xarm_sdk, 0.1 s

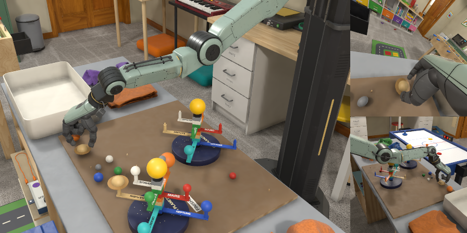R 850 236 816, -1 0 -100, 96 -29 0, 26, tips 19 25 148, 20 88 150, 8 52 90, -13 48 79. Base. Camera 691 1274 1543, -13 -84 -53, -99 16 0
arm.set_servo_cartesian([850.1, 236.5, 816.3, -179.7, 0.3, 73.1])
arm.set_gripper_position(191)
arm.move_thumb(19.2, 25.0, 148.3)
arm.move_index(20.0, 87.6, 149.9)
arm.move_middle(7.8, 52.2, 89.5)
arm.move_ring(-13.3, 48.2, 79.3)
base.move(0.0, 0.0, 0.0)

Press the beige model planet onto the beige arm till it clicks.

arm.set_servo_cartesian([851.6, 240.3, 808.3, -179.9, 0.1, 73.1])
arm.move_thumb(19.3, 24.9, 148.3)
arm.move_index(20.0, 87.9, 149.5)
arm.move_middle(7.6, 52.6, 89.3)
arm.move_ring(-13.3, 48.7, 78.8)
base.move(0.1, 0.0, 0.0)
